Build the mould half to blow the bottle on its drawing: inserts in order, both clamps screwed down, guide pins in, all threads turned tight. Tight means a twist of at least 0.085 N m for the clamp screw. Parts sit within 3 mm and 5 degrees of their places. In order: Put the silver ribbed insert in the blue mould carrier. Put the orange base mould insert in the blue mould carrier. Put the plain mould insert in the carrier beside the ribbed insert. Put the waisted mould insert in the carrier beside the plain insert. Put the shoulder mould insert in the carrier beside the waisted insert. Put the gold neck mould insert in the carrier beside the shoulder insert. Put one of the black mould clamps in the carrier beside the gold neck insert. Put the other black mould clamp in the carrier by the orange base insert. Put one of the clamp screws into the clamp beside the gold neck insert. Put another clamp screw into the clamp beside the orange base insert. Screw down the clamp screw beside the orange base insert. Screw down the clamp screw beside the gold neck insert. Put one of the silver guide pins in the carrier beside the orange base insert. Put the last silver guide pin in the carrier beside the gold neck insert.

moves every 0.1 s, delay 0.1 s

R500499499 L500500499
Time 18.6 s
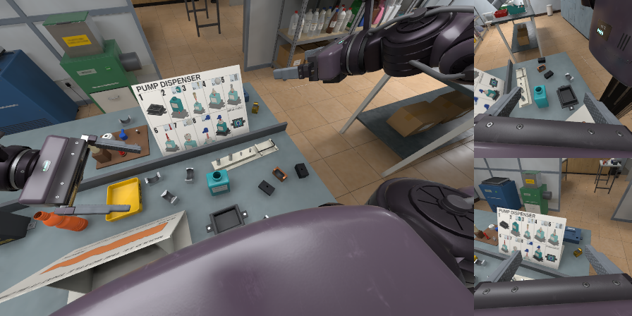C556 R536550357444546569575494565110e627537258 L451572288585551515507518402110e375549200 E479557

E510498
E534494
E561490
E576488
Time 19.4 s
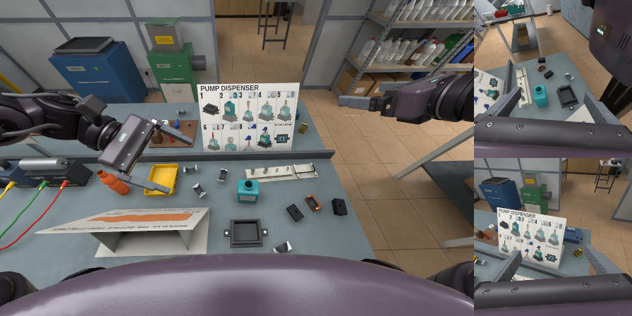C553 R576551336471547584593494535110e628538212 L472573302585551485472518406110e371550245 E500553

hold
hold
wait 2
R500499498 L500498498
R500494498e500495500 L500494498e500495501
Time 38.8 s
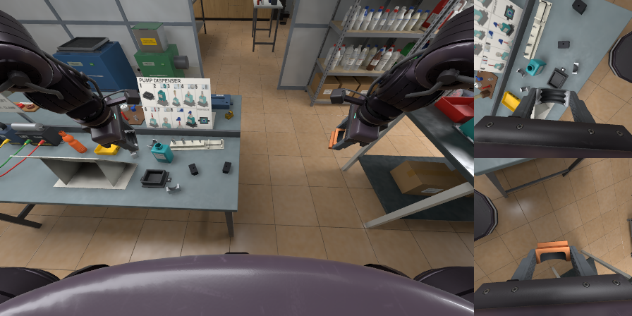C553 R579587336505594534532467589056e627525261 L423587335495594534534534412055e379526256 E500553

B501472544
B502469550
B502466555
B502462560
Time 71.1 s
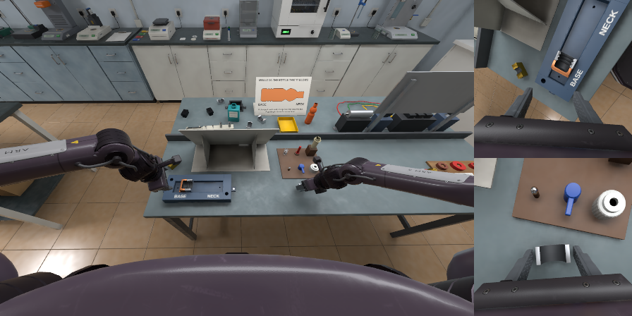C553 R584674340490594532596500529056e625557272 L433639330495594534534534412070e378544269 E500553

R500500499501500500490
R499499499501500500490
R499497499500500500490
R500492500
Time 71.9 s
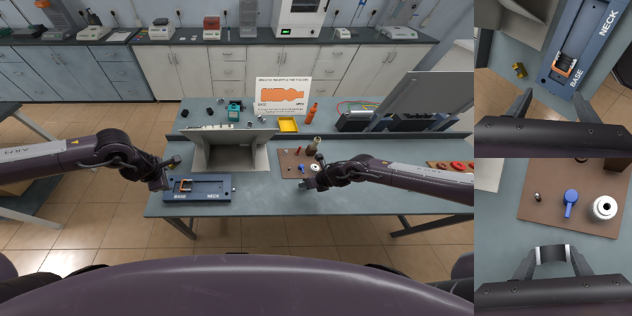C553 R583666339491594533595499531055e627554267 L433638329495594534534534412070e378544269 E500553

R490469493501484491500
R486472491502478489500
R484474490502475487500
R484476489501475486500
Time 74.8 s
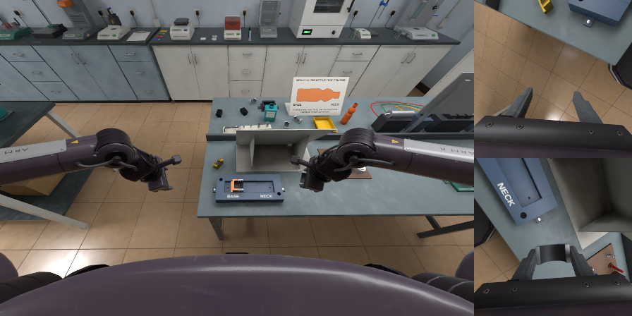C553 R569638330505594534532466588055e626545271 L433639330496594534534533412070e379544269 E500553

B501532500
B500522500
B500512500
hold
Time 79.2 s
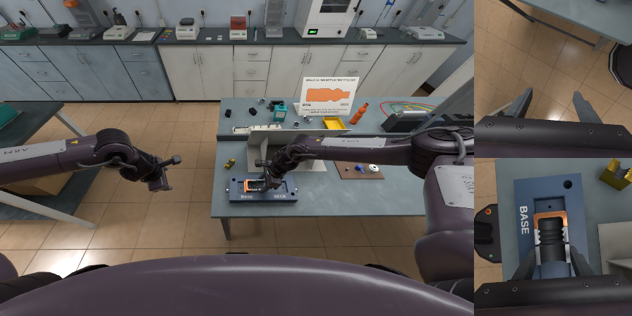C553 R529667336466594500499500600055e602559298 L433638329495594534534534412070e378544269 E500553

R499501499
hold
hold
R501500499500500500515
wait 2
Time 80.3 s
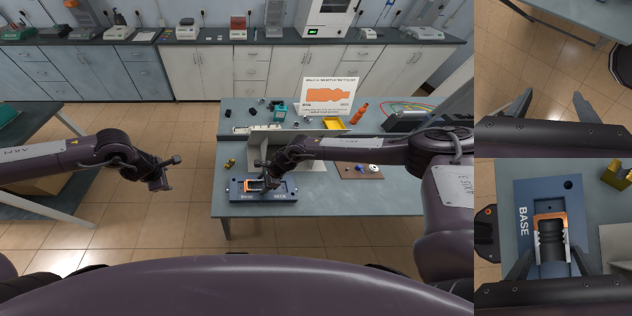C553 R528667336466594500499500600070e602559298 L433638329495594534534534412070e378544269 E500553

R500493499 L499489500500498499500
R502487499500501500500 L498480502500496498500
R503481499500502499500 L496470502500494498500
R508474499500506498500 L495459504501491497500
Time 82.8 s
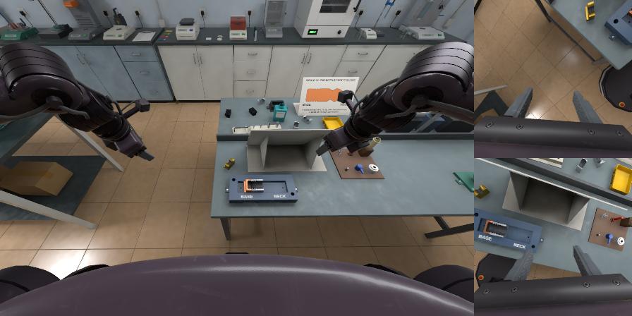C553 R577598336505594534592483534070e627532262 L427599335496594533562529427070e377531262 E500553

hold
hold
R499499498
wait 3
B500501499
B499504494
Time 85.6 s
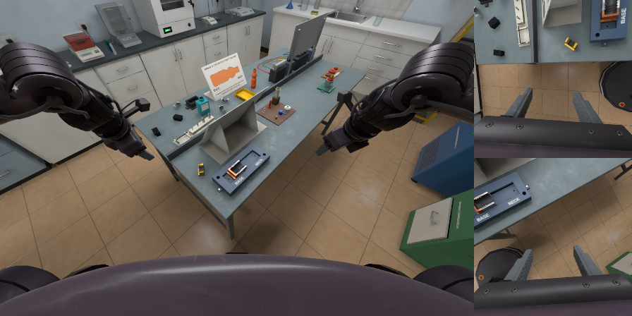C553 R577598336505594534592483534070e625532258 L427598335496594533562529427070e375531266 E500553

B495559420
B495557423
B495555425
B495552428
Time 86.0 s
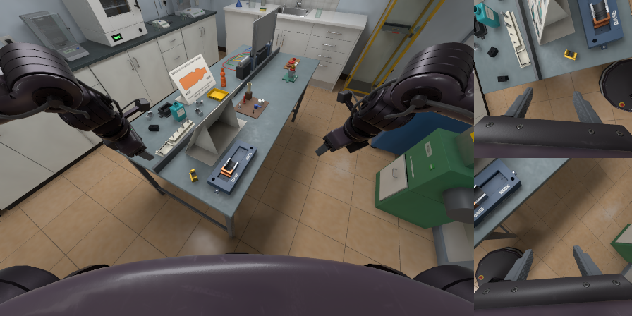C553 R577598336505594534592483534070e625532259 L427598335496594533562529427070e375531265 E500553

B495550431
B495548435
B495544440
B496540444
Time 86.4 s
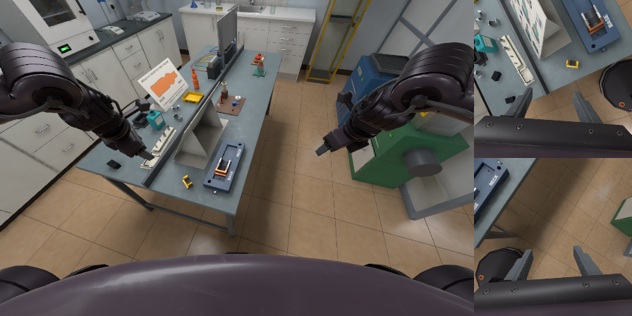C553 R577599336505594534592483534070e626532259 L427599335496594533562529427070e376531265 E500553

B496537450
B496533455
B497528461
B497524467
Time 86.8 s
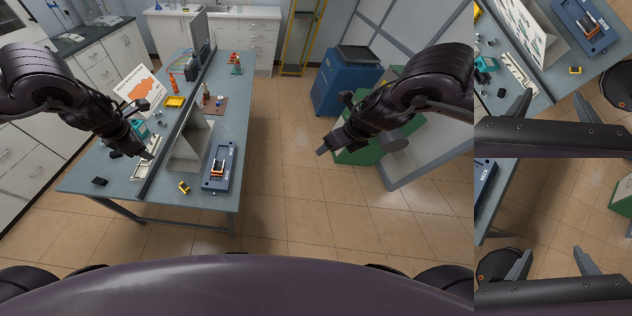C553 R577598336505594534592483534070e627532261 L427599335496594533562529427070e377531264 E500553

B497519474
B498514480
B499509487
B499505494
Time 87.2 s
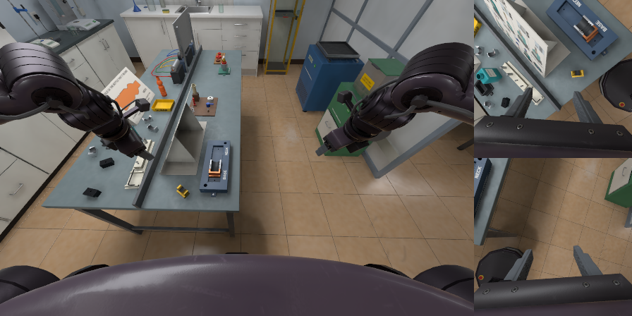C553 R577598336505594534592483534070e628532262 L427599335496594533562529427070e377531262 E500553

B500503498
B500504500
B500508500
B500513500
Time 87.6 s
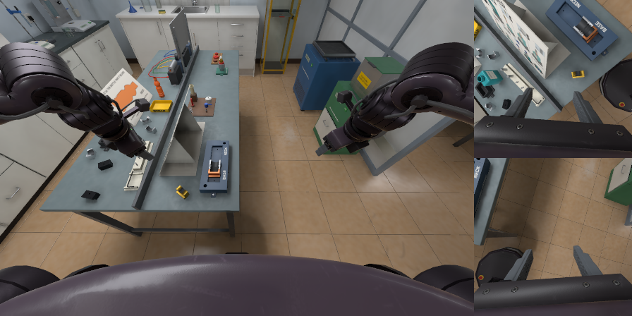C553 R577599336504594534592483534070e626532262 L427598335495594533562529427070e376531262 E500553

B500518500
B500522501
B500525500
B500529500
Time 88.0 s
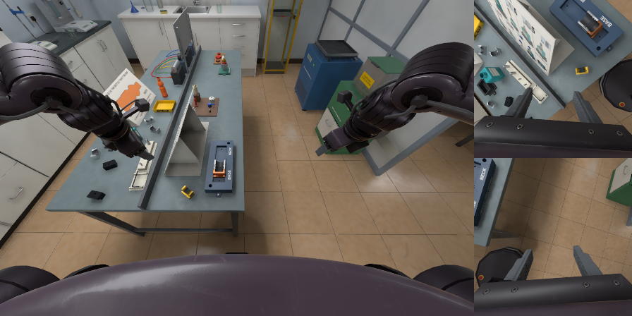C553 R577599335505594534592483534070e625532262 L426598335495594534562529427070e375531262 E500553

R500499499 B500533500
B500537500
B500540500
B500543500
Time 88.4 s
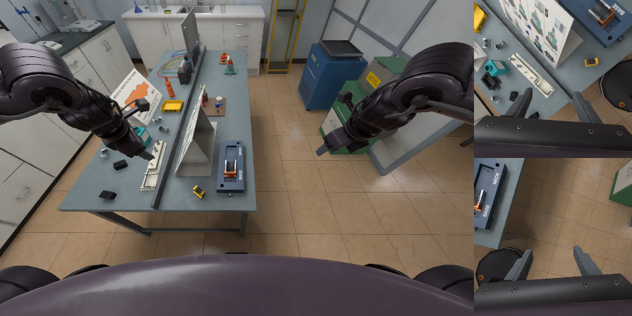C553 R577599336504594534592483534070e624532262 L427598335495594533562529427070e374531262 E500553

B500546500
B500550500
B500553500
B500555500
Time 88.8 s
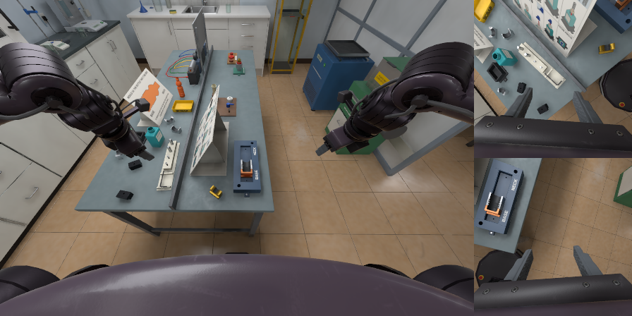C553 R577599336504594534592483534070e623532262 L427598335495594533562529427070e373531262 E500553

B500556501
B500559500
B500561500
B500563500
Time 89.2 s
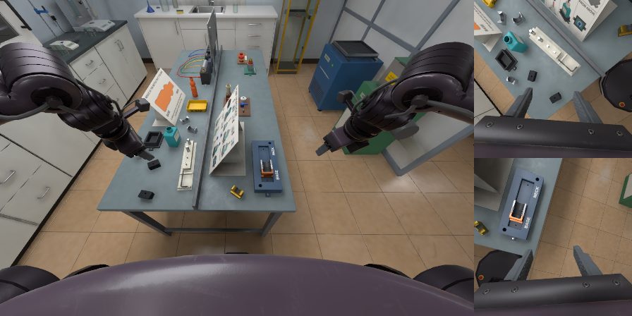C553 R577598336505594534592483534070e623532262 L427598335495594533562529427070e373531262 E500553

B500564500
B500565500
B500566501
B500566500
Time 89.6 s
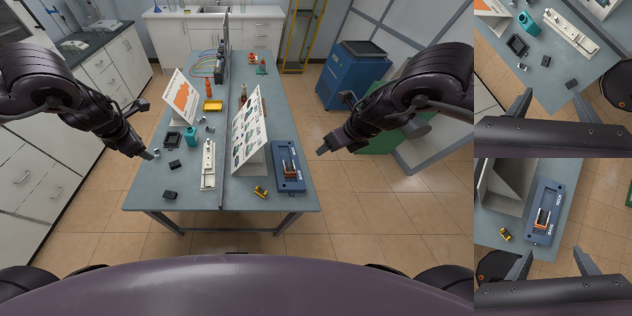C553 R577598336505594534592483534070e623532262 L427598335495594533562529427070e373531262 E500553

B500566500
B500566500
B500566500
B500565500
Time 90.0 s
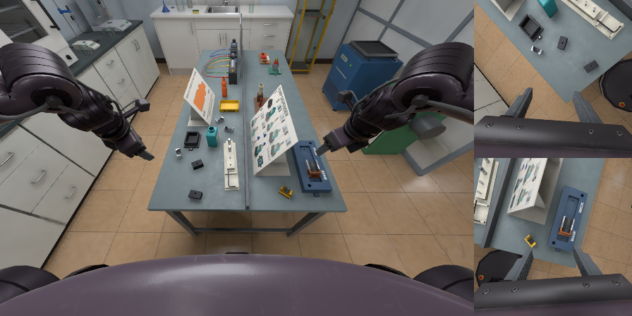C553 R577598336505594534592483534070e623532262 L427598335496594533562529427070e373531262 E500553

B499564500
B500563500
B500562500
B500560500
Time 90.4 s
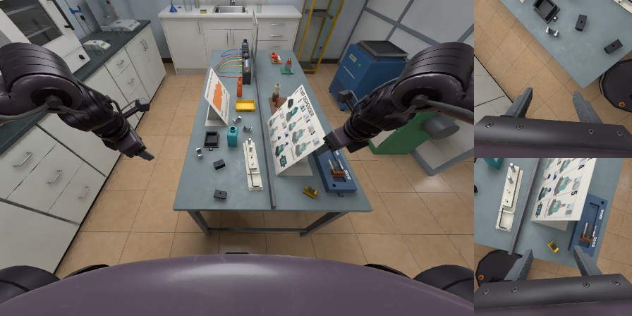C553 R577598336505594534592483534070e624532262 L427598335496594534562529427070e374531262 E500553

B500558500
B500556501
B500553500
B500551500
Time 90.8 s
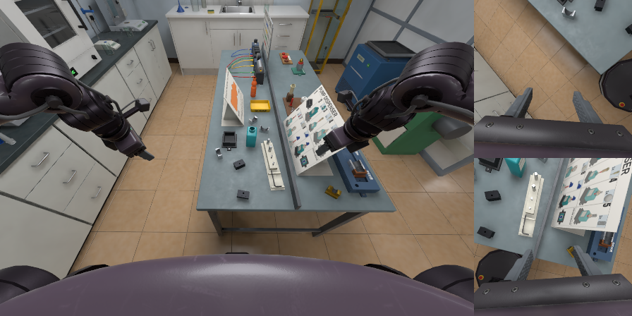C553 R577598336505594534592483534070e625532262 L427599335496594533562529427070e374531262 E500553

B500548500
B500545500
B500541500
B500539500
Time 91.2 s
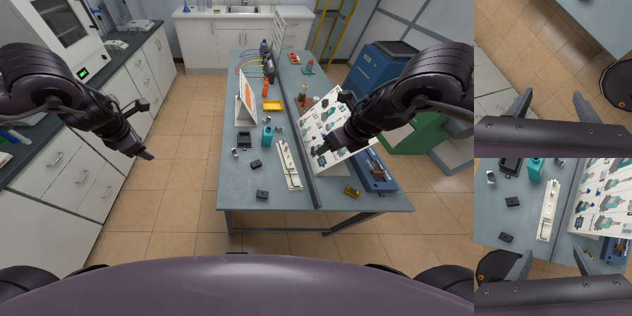C553 R577598336505594534592483534070e625532262 L427599335496594533562529427070e375531262 E500553

B500535500
B500531500
B500527500
B500523500
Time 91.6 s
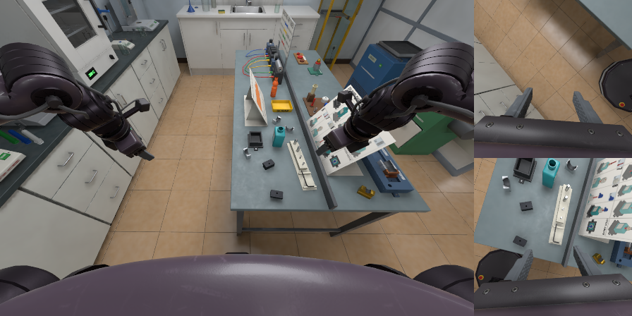C553 R577598336505594534592483534070e626532262 L427599335496594533562529427070e376531262 E500553

B500519500
B500515500
B500511500
B500507500
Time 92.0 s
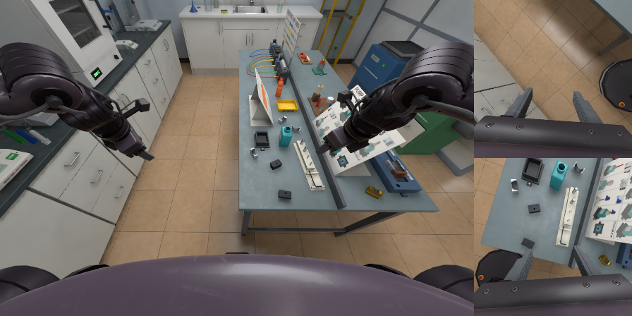C553 R577598336505594534592483534070e627532262 L427599335496594533562529427070e377531262 E500553

hold
B500502497
B500506491
B500511483
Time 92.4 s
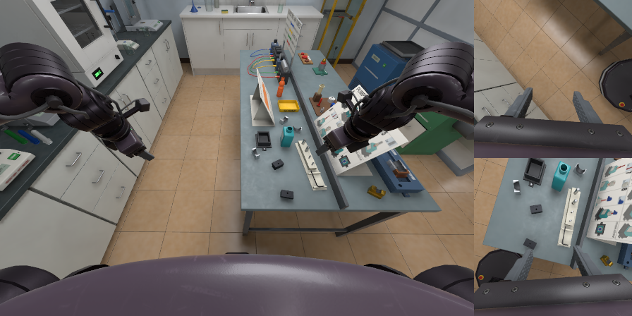C553 R577598336505594534592483534070e627532262 L427598335495594533562529427070e376531262 E500553

B500515477
B500518471
B501522465
B501526458
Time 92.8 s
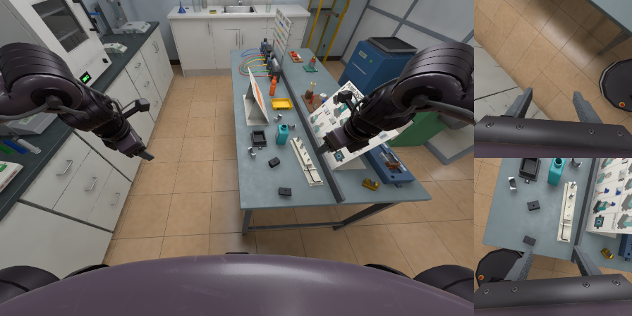C553 R577598336505594534592483534070e626532261 L427598335495594534562529427070e376531264 E500553

B501530453
B502533448
B502537442
B502539437
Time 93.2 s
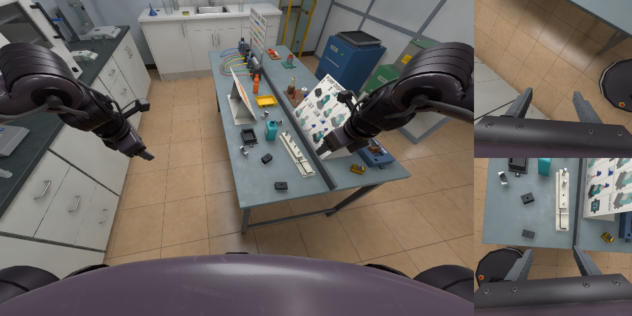C553 R577598336504594534592483534070e625532259 L427598335495594534562529427070e375531265 E500553

B503542434
B503544430
B503546427
B503548424
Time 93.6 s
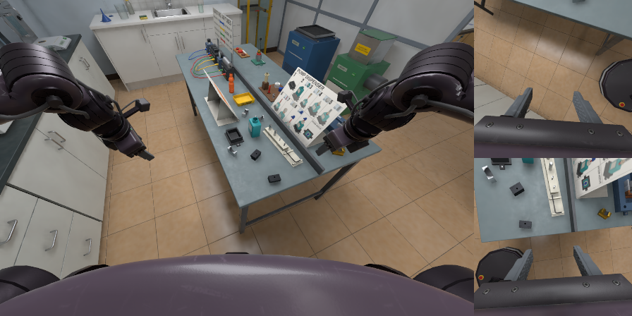C553 R577598336505594534592483534070e626532259 L427598335495594533562529427070e375531266 E500553

B504550422
B504550420
B504551418
B504551418
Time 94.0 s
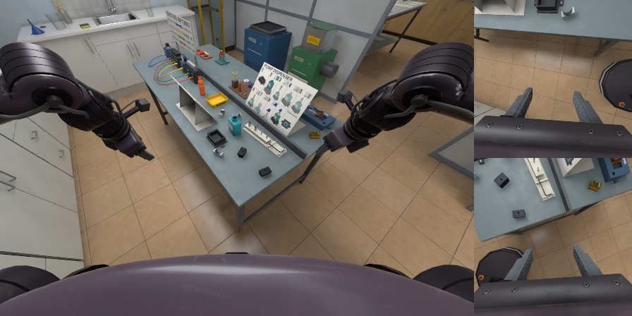C553 R577598336505594534592483534070e626532259 L427598335496594533562529427070e376531266 E500553

B504551418
B504551419
B504551420
B503550421
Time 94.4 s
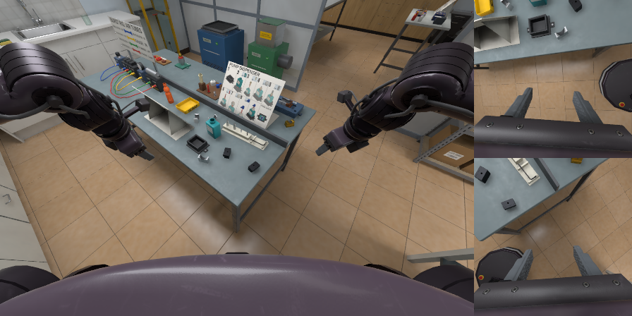C553 R577598336505594534592483534070e625532259 L427598335495594533562529427070e375531266 E500553

B503548423
B503546426
B503544430
B503542433
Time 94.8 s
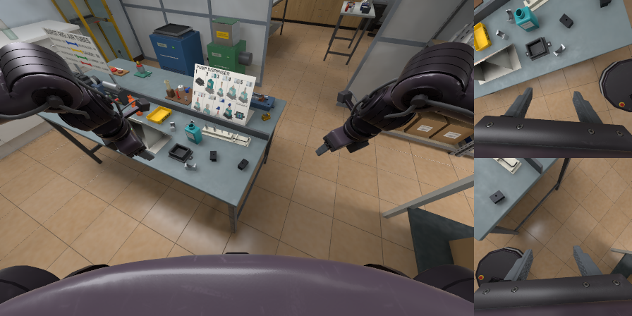C553 R577598336505594534592483534070e626532259 L427599335496594533562529427070e376531266 E500553

B503540436
B502537441
B501534447
B501530452
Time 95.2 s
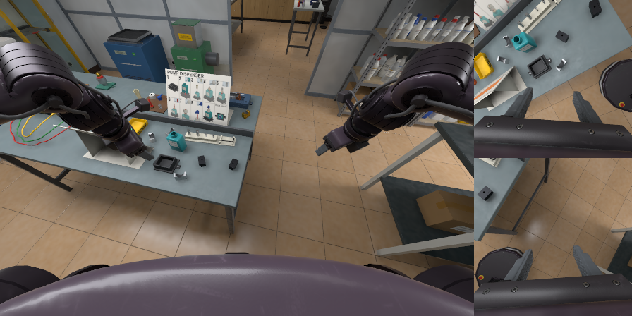C553 R577598336505594534592483534070e626532260 L427599335496594533562529427070e376531264 E500553

B501527457
B501523463
B501519469
B500515476
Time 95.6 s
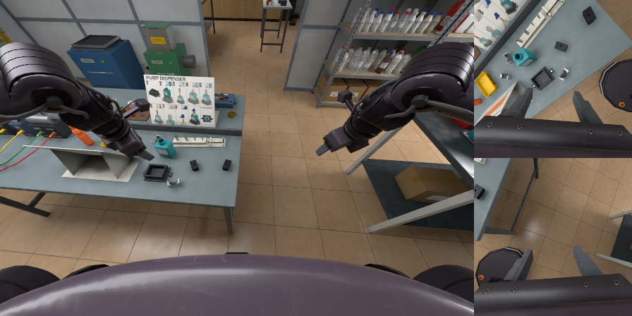C553 R577598336505594534592483534070e627532261 L427599335496594533562529427070e377531263 E500553

B500512482
B500507489
B500503495
B501505500
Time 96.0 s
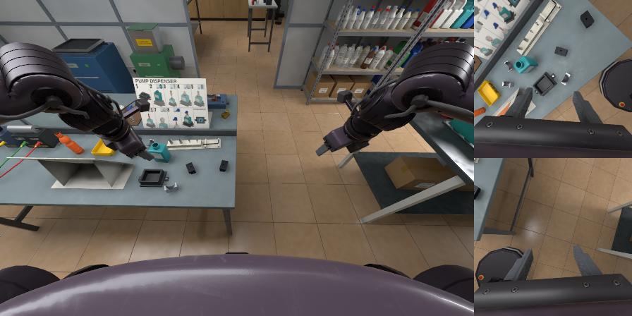C553 R577598335505594534592483534070e628532262 L427599335496594533562529427070e377531262 E500553

B504514500
B508525500
B511535500
B513544500
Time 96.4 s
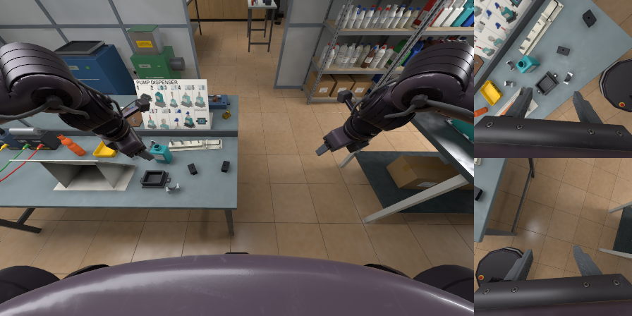C553 R576599336504594534593484534070e622532264 L426598336495594534562529427070e372532263 E500553

B514550500
B516555500
B517557500
B517558500
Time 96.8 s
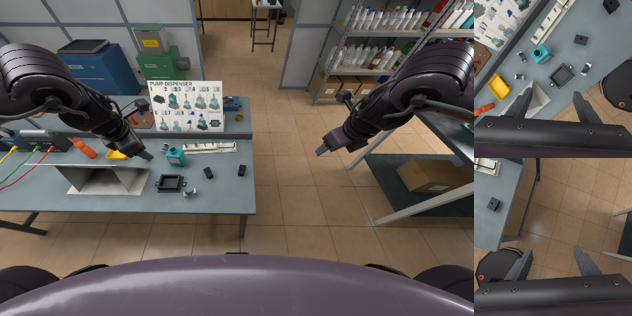C553 R577598336505594534592483534070e624532263 L427599335496594534563529427070e374531263 E500553

B516556500
B516553500
B514548500
B512541500
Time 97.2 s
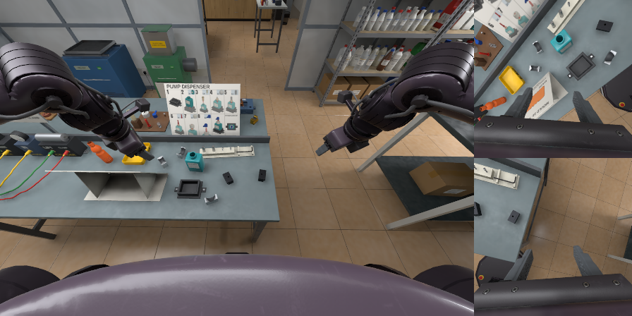C553 R577598335505594534592483534070e625532263 L427599335496594533562529427070e375531262 E500553

B509531500
B506522500
B503512500
hold
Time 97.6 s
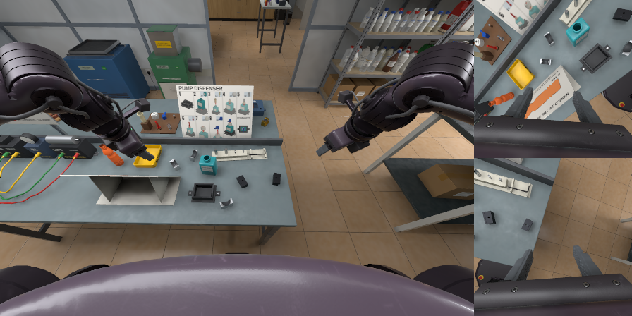C553 R578598335505594534592483534070e629533261 L428599335496594533562529427070e378531261 E500553

hold
hold
hold
hold
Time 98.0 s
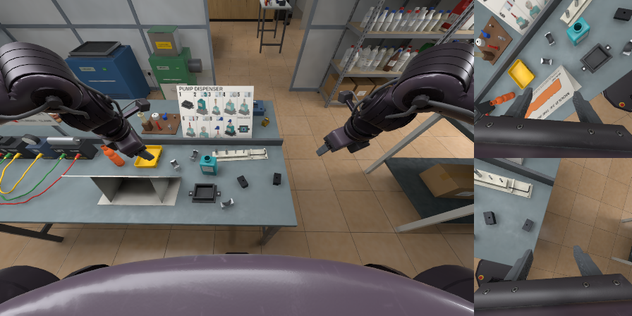C553 R577599336504594534592483534070e626532263 L427598335495594534562529427070e376531262 E500553

hold
hold
hold
hold
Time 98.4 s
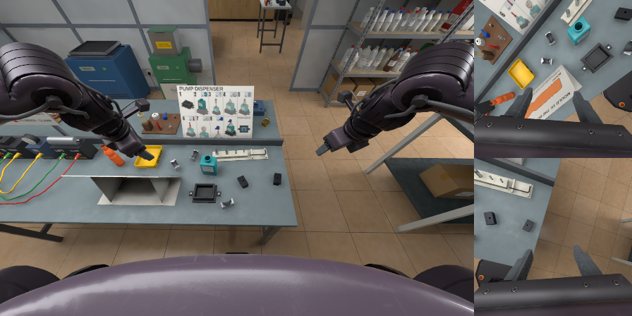C553 R577598335505594534592483534070e627532262 L427599335496594533562529427070e377531262 E500553

L500503502499500500500
L498509506498500500500
L497518512497500500500
L496526518495500499500
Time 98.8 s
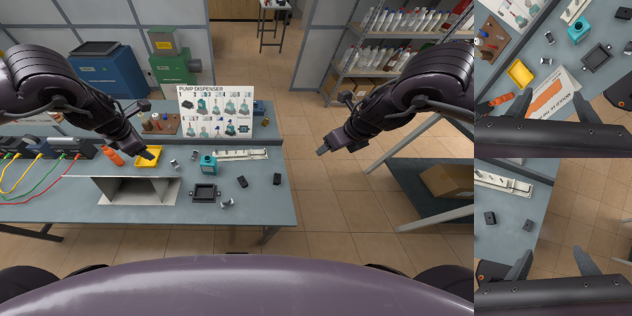C553 R577598336505594534592483534070e627532263 L426602338496595531562527427070e378531265 E500553

L495534524493501499500
L495540527492501499500
L495542528492500499500
L495543527493500499500e524507537
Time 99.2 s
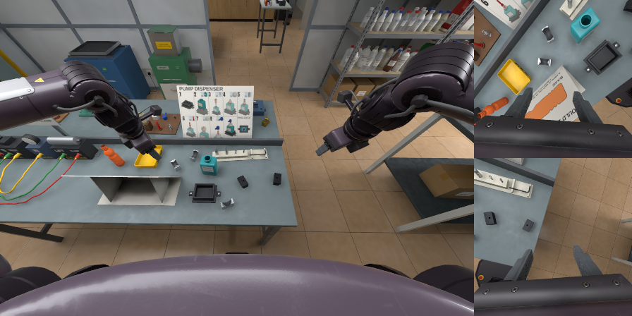C553 R577598336505594534592483534070e627532262 L424618349497598520562517424070e385533279 E500553

L495546525493500499500e526511536
L495548525494501499500e529517536
L495550524494501499500e531526535
L495549523494500499500e534536533
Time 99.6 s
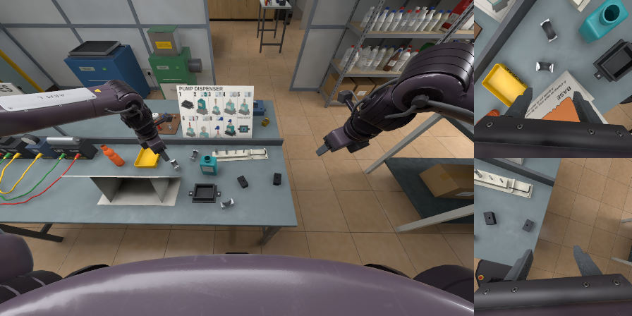C553 R577598335505594534592483534070e627532262 L422639361499600508562508422070e397540294 E500553

L497544519495500499500e533535528
L498536514497500499500
L498523509498500500500
L499512504
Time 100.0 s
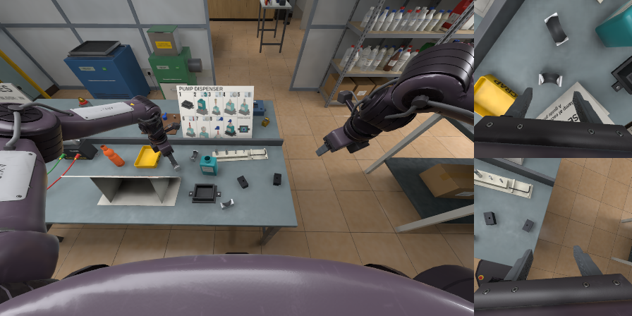C553 R577599335505594534592483534070e627533261 L420658368500600500562500422070e410553303 E500553

L500503501
hold
hold
hold
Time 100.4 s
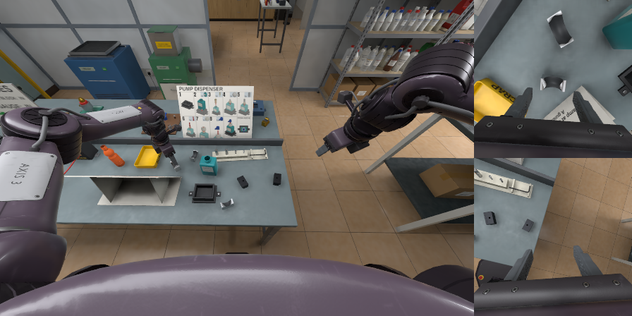C553 R577599335505594534592483534070e627533262 L420660370500600500562501421070e411554304 E500553

hold
L499505499
L499512498499500499500
L500518497
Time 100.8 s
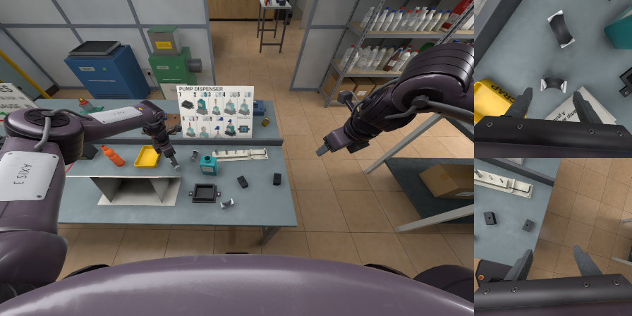C553 R577599335505594534592483534070e627532262 L420663370500600500562499421070e412556304 E500553

L500521498
L500521499
L499518499
L500512498
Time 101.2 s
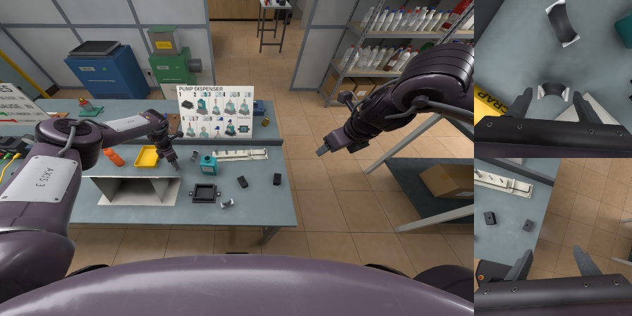C553 R577599335505594534592483534070e627532262 L420672370501600499562499421070e417562305 E500553

L500507498
L500503498
hold
hold
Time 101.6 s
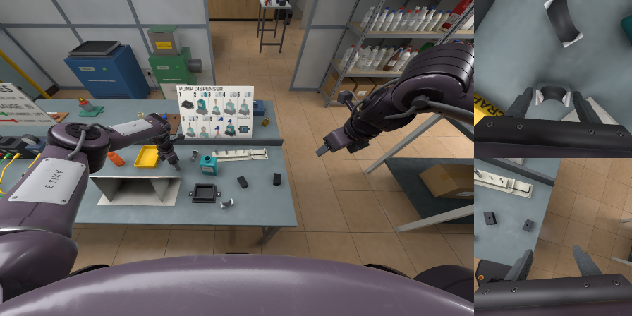C553 R577599335505594534592483534070e627532262 L420674370500600499562499421070e417564305 E500553

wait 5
L500499498500500500460
L500499498500500500460
L500499498500500500460
hold
L499499498501500500460
